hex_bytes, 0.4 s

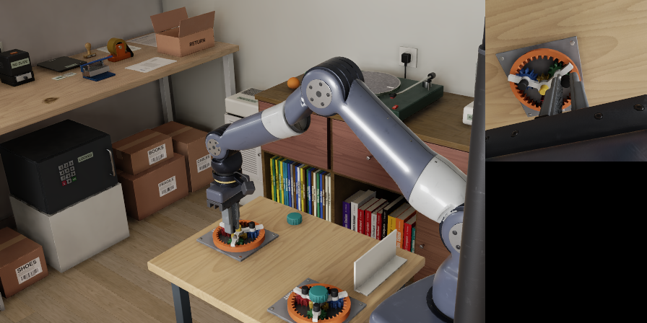R -80 799 1332, 0 100 -1, -61 -1 -79, 14. Base. Camera 1670, -3 43 90, 100 7 0

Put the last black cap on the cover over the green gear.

7E2776887800800800FFF800800800
